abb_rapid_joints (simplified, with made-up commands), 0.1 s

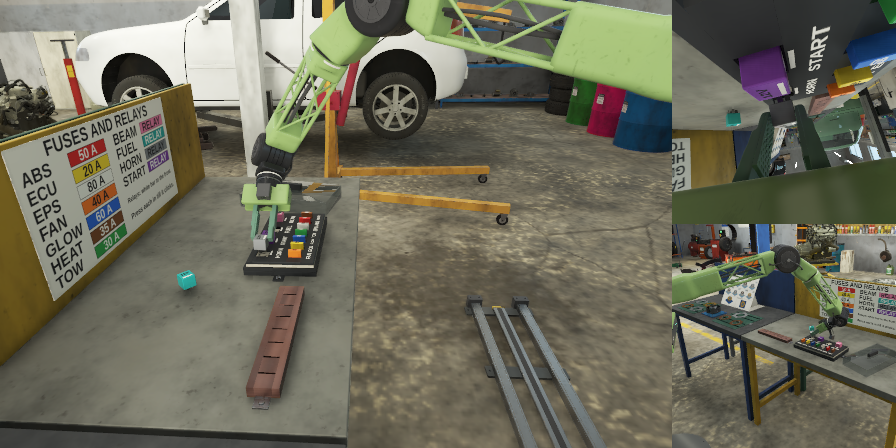R joints 1 73 69 43 74 33, 961 149 62, -38 67 -64, -87 -50 0, 28. Torso joints 816. Base. Camera 326 781 510, 51 -75 -42, -83 -55 -2
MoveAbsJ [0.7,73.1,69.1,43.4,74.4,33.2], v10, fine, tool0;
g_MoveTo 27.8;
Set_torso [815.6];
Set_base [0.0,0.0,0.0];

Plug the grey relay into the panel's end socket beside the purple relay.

MoveAbsJ [0.7,73.1,69.2,43.4,74.2,33.0], v10, fine, tool0;
g_MoveTo 0.0;
Set_base [-0.2,0.2,0.0];
